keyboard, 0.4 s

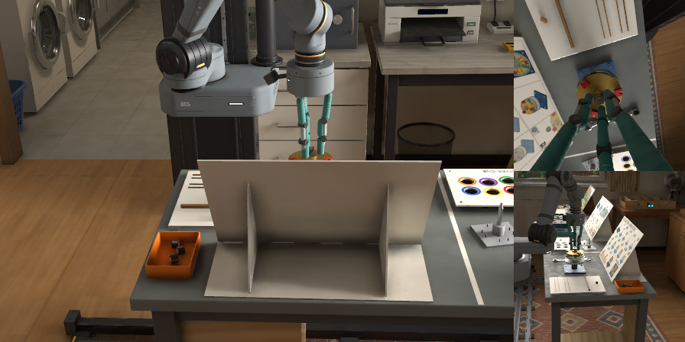R 96 656 1424, 0 100 0, -38 0 92, 27. Base. Camera 1593, -2 45 90, 100 4 0

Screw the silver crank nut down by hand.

> x27
